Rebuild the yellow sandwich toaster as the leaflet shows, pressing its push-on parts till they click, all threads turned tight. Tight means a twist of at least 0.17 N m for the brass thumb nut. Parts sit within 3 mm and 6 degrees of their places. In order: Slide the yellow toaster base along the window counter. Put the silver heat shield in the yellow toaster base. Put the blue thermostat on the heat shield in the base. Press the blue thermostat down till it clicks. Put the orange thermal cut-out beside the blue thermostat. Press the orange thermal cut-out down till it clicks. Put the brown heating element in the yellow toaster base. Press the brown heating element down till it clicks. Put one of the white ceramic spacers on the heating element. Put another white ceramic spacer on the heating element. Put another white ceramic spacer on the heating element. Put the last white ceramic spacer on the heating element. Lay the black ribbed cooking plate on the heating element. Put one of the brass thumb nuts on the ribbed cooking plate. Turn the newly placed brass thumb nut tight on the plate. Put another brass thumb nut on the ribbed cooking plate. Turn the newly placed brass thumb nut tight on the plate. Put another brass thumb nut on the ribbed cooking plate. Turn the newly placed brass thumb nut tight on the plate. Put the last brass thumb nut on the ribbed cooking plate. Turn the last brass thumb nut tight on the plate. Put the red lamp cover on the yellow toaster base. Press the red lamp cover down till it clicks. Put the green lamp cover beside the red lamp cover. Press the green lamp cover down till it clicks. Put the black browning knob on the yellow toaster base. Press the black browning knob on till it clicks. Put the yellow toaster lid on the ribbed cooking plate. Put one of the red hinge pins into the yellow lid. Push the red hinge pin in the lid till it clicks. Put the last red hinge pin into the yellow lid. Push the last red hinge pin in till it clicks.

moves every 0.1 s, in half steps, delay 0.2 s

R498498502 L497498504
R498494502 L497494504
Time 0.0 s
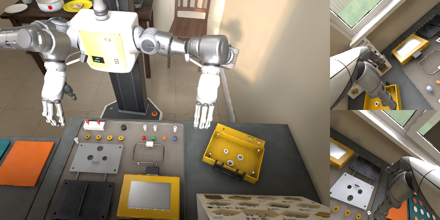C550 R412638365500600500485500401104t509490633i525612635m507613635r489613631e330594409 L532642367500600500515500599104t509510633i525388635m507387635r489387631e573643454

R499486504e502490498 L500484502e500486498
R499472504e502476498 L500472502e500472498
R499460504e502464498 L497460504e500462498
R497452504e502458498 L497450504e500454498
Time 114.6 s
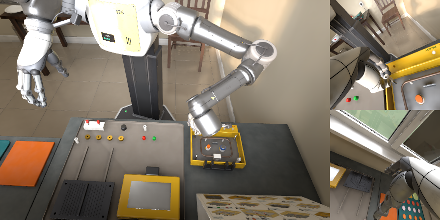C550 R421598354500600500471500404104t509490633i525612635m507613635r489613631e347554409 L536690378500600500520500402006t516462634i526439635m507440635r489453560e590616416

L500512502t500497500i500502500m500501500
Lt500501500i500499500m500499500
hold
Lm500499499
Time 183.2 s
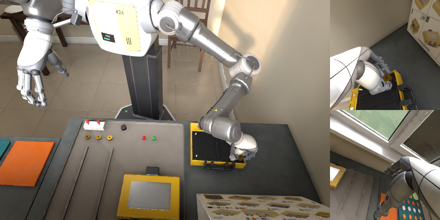C550 R421599354500600500471500404104t509490633i525612635m507613635r489613631e347554409 L580692348500600501401500485018t516468635i526434636m506433635r489456565e586639427

hold
hold
hold
L500498502498546500500e543438525
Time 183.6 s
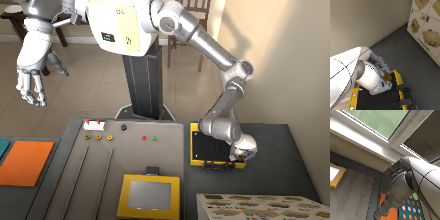C550 R421598354500600500471500404104t509490633i525612635m507613635r489613631e347554409 L580692348500600501401500485018t516468634i526434636m506433635r489455564e583645428

L502498502498592500500
L501498506500612500500e566392575
L501496506500616500500
L501498504500616502500
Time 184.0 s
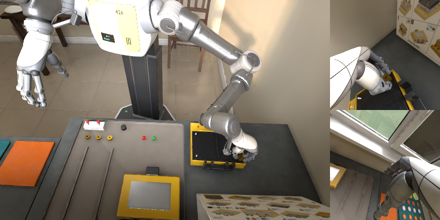C550 R421599354500600500471500404104t509490633i525612635m507613635r489613631e347554409 L580692347501600500404501528018t515468634i526435636m506433635r489455564e594629438

L501498504500616502500e530402557
L501498504498616502500e521390532
L501498504498612502500
L502498502498594502500
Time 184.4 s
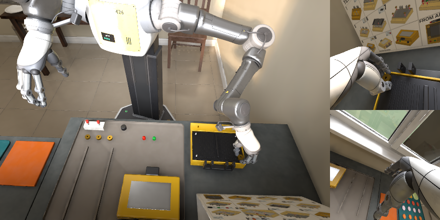C550 R421598354500600500471500404104t509490633i525612635m507613635r489613631e347554409 L580692347501600501458499591018t516468634i526435636m507433635r489455564e600606449

L502498502498576502500
L500498502500566502500
L502496502500552502500t500496500i499502500m500501500
L504490503498526500500t500499500i500499500m500501500
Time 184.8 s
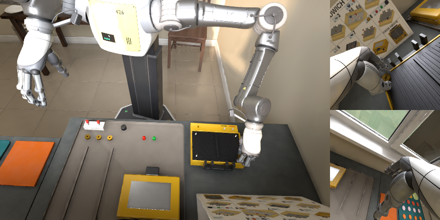C550 R421598354500600500471500404104t509490633i525612635m507613635r489613631e347554409 L580692348500600500523500597017t516467634i526435636m507433635r489455564e599585438

L502488502500496500500t500500499m500499500
L499490504500468502500t500500499i500499500
L499486504500448500500i500499500m500498500e520554558
L501484506500440500500t500501500i500498500m500498500e517560559
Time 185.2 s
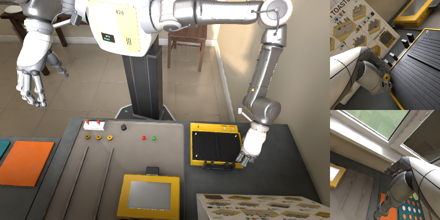C550 R421599354500600500471500404104t509490633i525612635m507613635r489613631e347554409 L580691347500600500537500593020t515469635i526434636m507433635r489455564e597581434

L499488504498428500500t500503500i500497499m500496500e512584552
L497496504498408498500t500502500m500498500e504610539
L498498502500392498500i500496500m500498500r500501503
L496496499500386500500r500501505e483602463
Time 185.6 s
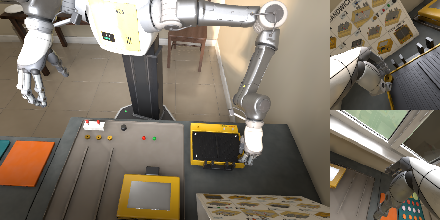C550 R421598354500600500471500404104t509490633i525612635m507613635r489613631e346554409 L581689348500600500493500600023t515470634i526432636m507430635r489455564e601595447

L496498501500386500500r500501505
L496498501500386498500r500501504
L496500501502386498500r500501503e453598412
L494506501504386499500e448574401
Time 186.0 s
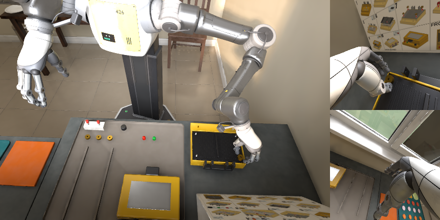C550 R421599354500600500471500404104t509490633i525612635m507613635r489613631e347554409 L581689348499600499422500562027t515471634i526428636m507428635r489456568e598617444

L494508501504412499500t500497500i500504500m500503500e464526416
L496508501502458498500t501496500i500506499m500504500e485494449
L500506502i500506499m500504500e499484478
Lt501497500i500505500m500505500e502484486
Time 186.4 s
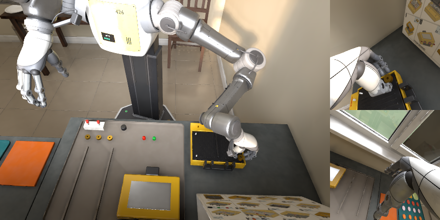C550 R421599354500600500471500404104t509490633i525612635m507613635r489613631e347554409 L580691348500600499401500490026t515471634i526428636m507429635r489457571e589631427

Lt500502500i500499500m500504500
L500498502500500500500m500505500
L500498502500524500500t500497499i499502499m500501499
L500498502500570500500t501494499i499504500m500501499r500499498
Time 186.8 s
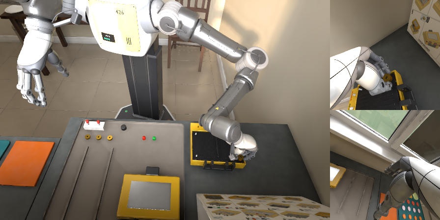C550 R421598354500600500471500404104t509490633i525612635m507613635r489613631e347554409 L580692348500600500401500485020t515470634i526433635m507434636r489457571e590628424

L500498502500602500500r500500497
L499496504500614500500t500496500r500500497
L499496504498614500500r500500497
L500498502498616502500t500496499
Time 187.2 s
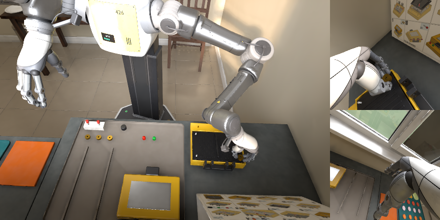C550 R421599354500600500471500404104t509490633i525612635m507613635r489613631e347554409 L581692347501600500404500528018t515469634i526434636m507435635r489456569e595618432

L500498502500616502500t500496499r500499498
L500498502500616502500t500496499e502416510
L500498502498616502500t500495499i500503499m500502499r500499498
L498498502498616502500t500495499
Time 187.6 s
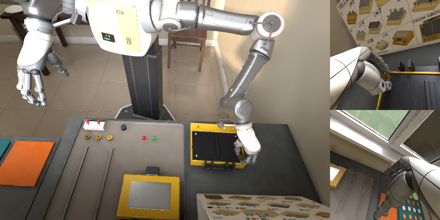C550 R421598354500600500471500404104t509490633i525612635m507613635r489613631e346554409 L580692347501600501458500591018t515468634i526434636m507434635r489456566e600597442

L499494504498590502500t500498500i500501500m500501500
L501490504500544502500t500499500i500499500m500500501r500500501
L500488502500490502500t500501500m500499500
L499482504500438502500i500499500m500499500
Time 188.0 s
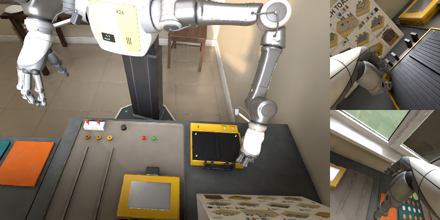C550 R421599354500600500471500404104t509490633i525612635m507613635r489613631e346554409 L580692347501600499535500594018t515468634i526434636m506435635r489455564e598584435

L501482506500406500500t500500499i500498500m500498499e513534545
L501486506500392500500t500501499m500498500e510550528
L498492502498386500500t500503500i499497500m500496500e504566501
Re502500498 L498498502498384498500t500501500i500495500m500496500r500501503e497580477
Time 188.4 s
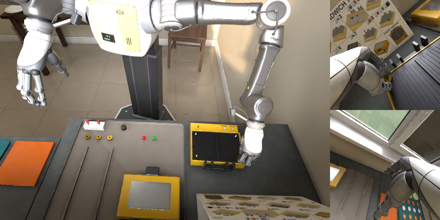C550 R421598354500600500471500404104t509490633i525612635m507613635r489613631e346554409 L581690348500600500502500600021t515470634i526432636m506433635r489455566e599586441

L498498500500384498500i500496500r500501504
L498496502500386498500m500498500r500501504
L495498503502386498500r500501503
L495502503502384498500e457612425
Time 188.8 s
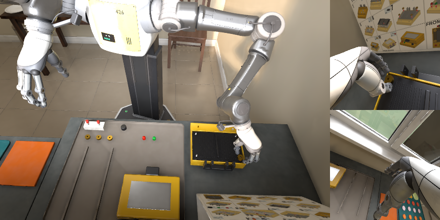C550 R421599354500600500471500404104t509490633i525612635m507613635r489613631e347554409 L581690347499600499426500567027t515471634i526428636m506429635r489456568e599602439

L493508503502398498500t500498501i500504500m500501501e455584424
L494508501503444496500t501496501i500506500m500504501e471544451
L496506501i500506499
Lt500501500i500506500m500506500
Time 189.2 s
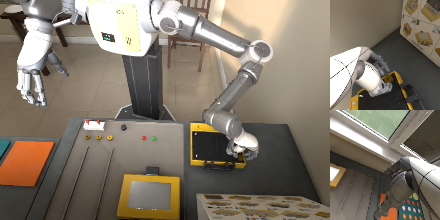C550 R421599354500600500471500404104t509490633i525612635m507613635r489613631e347554409 L581691348500600499401500488025t515470634i526429636m506429635r489457571e591624424

L499498504500498500500i500505500m500506500
Li499500500m500506499
Lt501494499i499502499m500502499
Lt501490498i499503499m500502498r500499498
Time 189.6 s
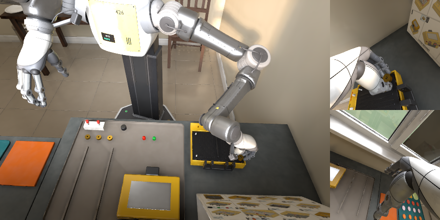C550 R421598354500600500471500404104t509490633i525612635m507613635r489613631e346554409 L580692348501600500401501485020t515470635i526434636m506434636r489457571e591625424

Lt501492498r500500497
L498498502t500495499r500500497e494512497
Lt500495499r500500497e487542506
Lt500495499e478568513
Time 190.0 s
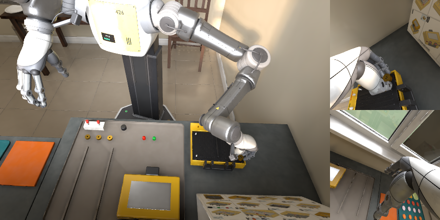C550 R421599354500600500471500404104t509490633i525612635m507613635r489613631e346554409 L580692348501600500401501485018t515468634i526434636m507434636r489456569e591625424

Lt500495499r500499498e470580514
Lt500494499m500504499e464580511
Lt500494499r500499498e467566507
Lt500494499
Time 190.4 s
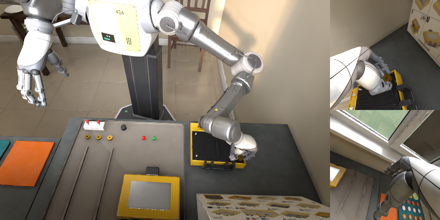C550 R421598354500600500471500404104t509490633i525612635m507613635r489613631e347554409 L580692348500600500401500485018t515468634i526434636m507434635r489456566e587637426

Lt500494498m500504498
Lt500494498
hold
Lt500495499m500502499
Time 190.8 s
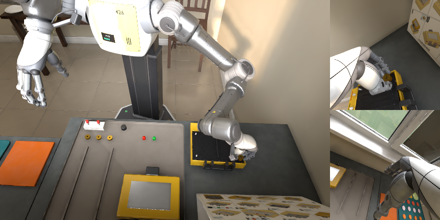C550 R421598354500600500471500404104t509490633i525612635m507613635r489613631e347554409 L580692348500600500401500485018t515468634i526434636m507434635r489455564e583645428

L500496502500514500500t500495499e512480504
L500498502500556500500t500495499e546434533
L500498502500594500500t500495499r500500501
L499498504500612500500t500495499e560402574
L501498504500616502500t500494499
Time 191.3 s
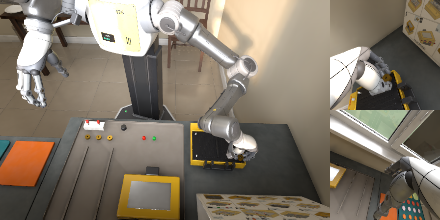C550 R421599354500600500471500404104t509490633i525612635m507613635r489613631e347553409 L581692347501600500400501502018t515469634i526435636m507434635r489455564e587639431

L499498504500616502500t500493499e540398571
L499498504498616502500t500493499i499504499m500502500r500500499
L499498504498616502500t500494499e519394523
L499496504498608502500t500494498
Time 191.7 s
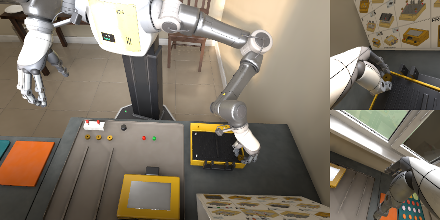C550 R421598354500600500471500404104t509490633i525612635m507613635r489613631e347554409 L581692347501600501444500583018t515468634i526434636m507435635r489455565e600612448

L499498504498590502500t500494498i500505498r500500499
L500498502500570502500t499495498
L498498502500564502500t499494499
L499494504500548502500t500497500i499502500m500501500
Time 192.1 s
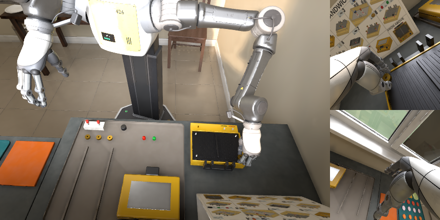C550 R421599354500600500471500404104t509490633i525612635m507613635r489613631e346554409 L580692347501600500507500600017t516468634i525434636m507435635r489455564e601595445

L501490504500524500500t500499500i499499501m500499500
L499488504500494500500t500500499i499499501
L499488506500464500500i500499500m500499500
L499488508500446500500t500500499i500498500m500498500e522558568
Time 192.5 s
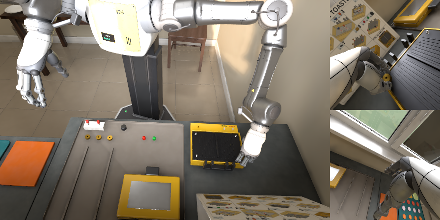C550 R421599354500600500471500404104t509490633i525612635m507613635r489613631e346554409 L580692347500600500540500592019t515469635i526434636m507435636r489455564e597581432

L499486504498442500500t500501500m500498500e517564559
L500488502498430500500t499504500i500496499m500496499
L498494502500408500500t500502500r500500501
L498498502500392498500m500496500r500501504e493616505
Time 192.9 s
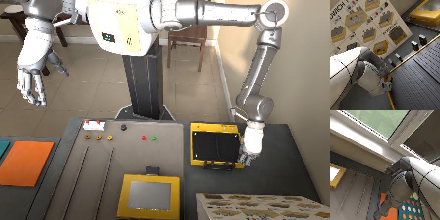C550 R421598354500600500471500404104t509490633i525612635m507613635r489613631e346553409 L581690348500600500508500600022t515470634i525432636m507432636r489455564e600590444

L498496502500386498500r500501506
L496498501500384498500r500501505e475596440
L496498501500386498500t500499501r500500504
L496500501500386498500r500500502
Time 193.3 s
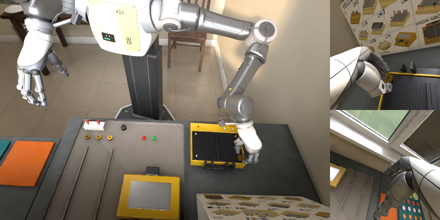C550 R421598354500600500471500404104t509490633i525612635m507613635r489613631e347554409 L581690348499600499429500571028t515472634i526428635m507428635r489456568e598618444

L494506501502386498500e448576403
L494508501504412499500t500498500i500504500m500504500e465524414
L498506502504458499500t501495500i500505500m500505500e486492447
L500504502502490498500t501494500i500505500m500505500e499484478
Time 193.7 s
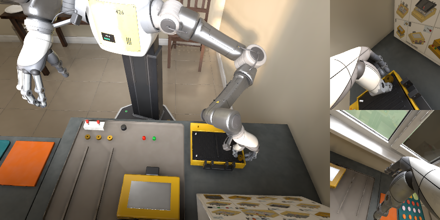C550 R421598354500600500471500404104t509490633i525612635m507613635r489613631e347554409 L581691348499600499400500504027t515471635i526428635m507427635r489456571e591632431

Lt501495500i500505500m500505500e502484488
L500498502500500500500t500500499i500505500m500505500e502486490
Lt501496499i500502499m500501499e502484488
L500500502500524500500t501491498i499502499m500502499r500500498e516454500
